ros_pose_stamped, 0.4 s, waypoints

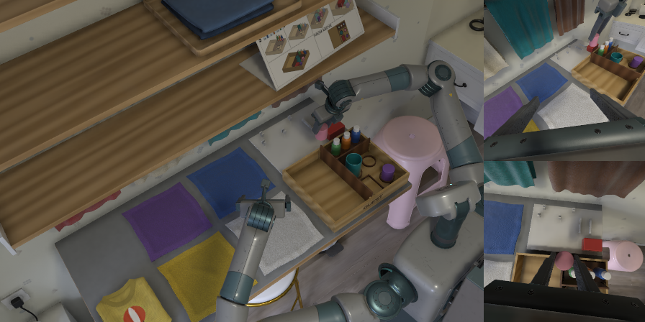R 647 -139 182, 35 -6 -94, -17 -99 0, 44. L 531 244 230, 51 -50 -69, -70 -71 0, 128. Base. Camera -200 830 1588, 52 -36 -78, -66 -75 -8
right_pose: {position: {x: 0.6465, y: -0.1389, z: 0.1816}, orientation: {x: 0.980, y: -0.085, z: 0.178, w: 0.014}}
right_gripper: {position: 0.0439}
left_pose: {position: {x: 0.5314, y: 0.2442, z: 0.2299}, orientation: {x: 0.852, y: -0.348, z: 0.362, w: 0.148}}
left_gripper: {position: 0.1280}
base: {forward: 0.0000, left: 0.0000, turn_left: 0.000}

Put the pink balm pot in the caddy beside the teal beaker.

right_pose: {position: {x: 0.5747, y: -0.1963, z: 0.1834}, orientation: {x: 0.927, y: -0.332, z: 0.166, w: 0.058}}
right_gripper: {position: 0.0393}
left_pose: {position: {x: 0.5316, y: 0.2443, z: 0.2298}, orientation: {x: 0.853, y: -0.348, z: 0.361, w: 0.147}}
base: {forward: -0.0001, left: 0.0000, turn_left: 0.000}
